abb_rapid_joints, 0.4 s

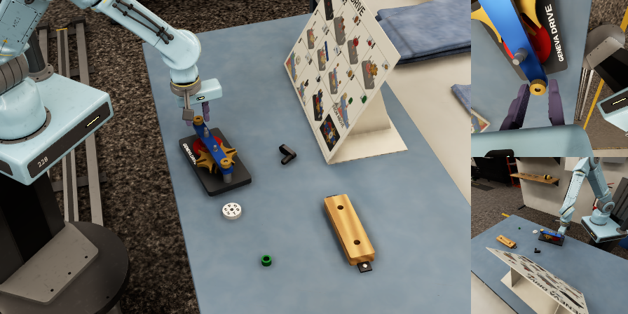R joints 5 37 34 113 -43 47 -105, 496 165 78, -1 0 -100, -62 -78 0, 31. Torso joints 537. Camera 1344 -786 1064, -46 60 -66, 83 56 -7
MoveAbsJ [4.6,36.6,34.4,112.6,-43.2,47.0,-105.1], vmax, fine, tool0;
g_MoveTo 31.5;
Set_torso [537.4];

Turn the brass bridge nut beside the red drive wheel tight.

MoveAbsJ [11.1,40.6,43.7,110.7,-53.4,52.2,-147.0], vmax, fine, tool0;
